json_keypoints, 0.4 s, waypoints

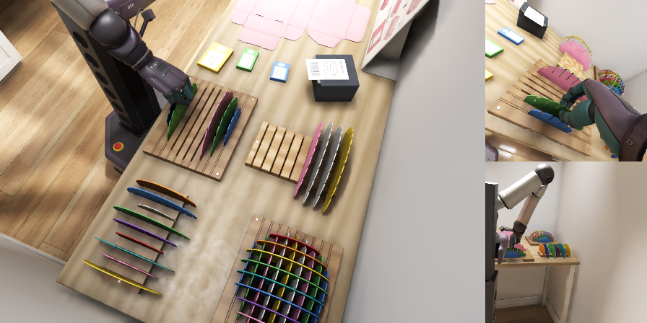R 365 -117 83, 9 4 -99, 97 20 10, 7, tips 14 36 124, 23 58 125, 7 58 125, -10 42 57, -22 41 51. Base. Camera 778 -460 754, -23 38 -90, 82 57 3
{"arm": {"points": [353.5, -121.8, 202.3, 351.6, -120.1, 81.6, 377.9, -114.7, 84.3], "thumb": [14.2, 36.4, 124.2], "index": [23.5, 58.4, 125.5], "middle": [6.6, 58.3, 125.0], "ring": [-9.9, 42.3, 56.9], "little": [-22.0, 41.1, 51.3]}, "base": [0.0, 0.0, 0.000]}

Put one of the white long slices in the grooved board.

{"arm": {"points": [367.8, -118.8, 255.6, 365.3, -117.2, 134.8, 392.9, -111.6, 137.6], "thumb": [15.2, 35.4, 124.2], "index": [23.5, 58.3, 125.5], "middle": [6.5, 57.7, 125.1], "ring": [-9.9, 40.5, 63.9], "little": [-21.1, 39.8, 57.0]}, "base": [-0.1, -0.1, 0.000]}
